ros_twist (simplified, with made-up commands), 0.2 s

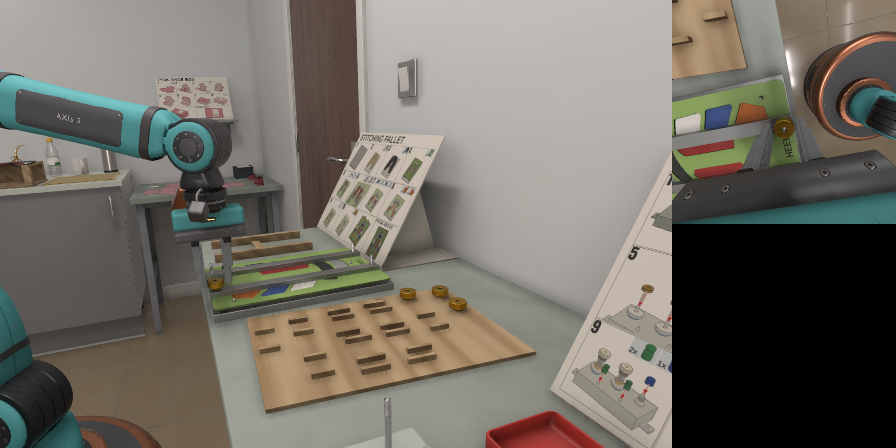R 370 -287 54, 0 0 -100, -96 28 0, 32. Camera 112 -980 310, 58 78 -24, 79 -61 -4

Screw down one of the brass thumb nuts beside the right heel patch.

twist: {linear: {x: 0.003, y: -0.003, z: 0.000}, angular: {x: 0.00, y: 0.00, z: -2.00}}
gripper: {position: 0.021}
